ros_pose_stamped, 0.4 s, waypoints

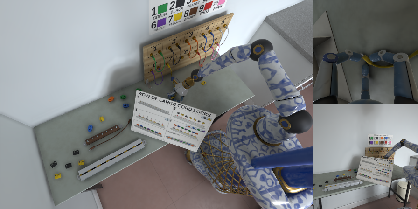R 466 369 7, -2 54 -84, 6 -84 -54, 24, tips 0 -21 133, 17 9 132, -18 9 132. Base. Camera 32 657 1016, 38 -16 -91, -30 -95 4
pose: {position: {x: 0.4665, y: 0.3694, z: 0.0065}, orientation: {x: -0.959, y: -0.030, z: 0.003, w: 0.280}}
gripper: {position: 0.0242}
thumb: {thumb_x: 0.0000, thumb_y: -0.0207, thumb_z: 0.1327}
index: {index_x: 0.0171, index_y: 0.0093, index_z: 0.1322}
middle: {middle_x: -0.0180, middle_y: 0.0090, middle_z: 0.1319}
base: {forward: 0.0000, left: 0.0000, turn_left: 0.000}

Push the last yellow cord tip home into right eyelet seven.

pose: {position: {x: 0.4667, y: 0.3694, z: 0.0065}, orientation: {x: -0.959, y: -0.030, z: 0.002, w: 0.282}}
gripper: {position: 0.0147}
thumb: {thumb_x: 0.0000, thumb_y: -0.0157, thumb_z: 0.1327}
index: {index_x: 0.0134, index_y: 0.0078, index_z: 0.1324}
middle: {middle_x: -0.0127, middle_y: 0.0082, middle_z: 0.1325}
base: {forward: 0.0001, left: 0.0000, turn_left: 0.000}
